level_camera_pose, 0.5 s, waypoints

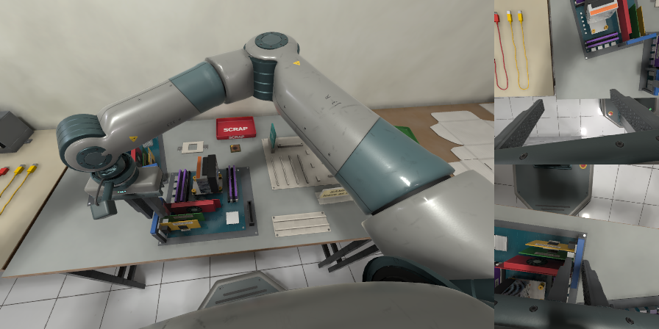R -241 465 204, 1 100 0, -99 1 -10, 20. L -553 259 191, 0 100 0, 97 0 23, 128. Base. Head -12 52. Camera 566, 0 79 62, 100 0 0
R440616301501600500401501490020 L362565298500600500597500523128 B500500500 E500500

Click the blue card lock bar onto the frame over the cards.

R440618301500600500401500490020
